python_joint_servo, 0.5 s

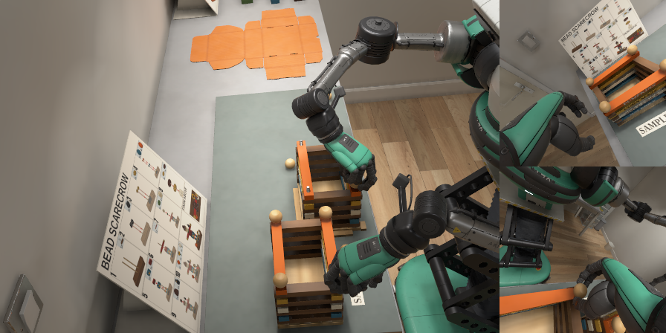R joints 108 6 -92 66 136 -89 -84, 437 93 1012, -1 0 -100, -81 58 0, 22, tips 15 27 124, 24 65 125, 6 64 125, -10 43 56, -22 42 51. L joints 140 89 -115 111 83 -71 24, 491 398 1049, 0 -1 -100, -100 1 0, 44, tips 15 -17 125, 24 -76 125, 6 -77 125, -10 -40 66, -22 -39 59. Torso joints 226. Base. Camera 624 978 1886, 4 -74 -67, -100 3 -10
right.servo_j([1.878, 0.111, -1.611, 1.155, 2.373, -1.553, -1.467])
right.gripper.move(0.022)
right.move_thumb(0.015, 0.027, 0.124)
right.move_index(0.024, 0.065, 0.125)
right.move_middle(0.006, 0.064, 0.125)
right.move_ring(-0.010, 0.043, 0.056)
right.move_little(-0.022, 0.042, 0.051)
left.servo_j([2.448, 1.551, -2.009, 1.942, 1.452, -1.237, 0.412])
left.gripper.move(0.044)
left.move_thumb(0.015, -0.017, 0.125)
left.move_index(0.024, -0.076, 0.125)
left.move_middle(0.006, -0.077, 0.125)
left.move_ring(-0.010, -0.040, 0.066)
left.move_little(-0.022, -0.039, 0.059)
torso.move(0.226)
base.move(0.000, 0.000, 0.000)

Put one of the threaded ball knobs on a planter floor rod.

right.servo_j([2.057, 0.384, -1.783, 1.629, 2.248, -0.926, -0.625])
right.gripper.move(0.007)
right.move_thumb(0.015, 0.041, 0.121)
right.move_index(0.023, 0.059, 0.123)
right.move_middle(0.006, 0.057, 0.122)
right.move_ring(-0.010, 0.042, 0.056)
right.move_little(-0.021, 0.041, 0.052)
left.servo_j([2.449, 1.550, -2.007, 1.940, 1.454, -1.239, 0.411])
left.move_thumb(0.015, -0.016, 0.124)
left.move_ring(-0.010, -0.040, 0.065)
left.move_little(-0.021, -0.039, 0.059)
torso.move(0.225)
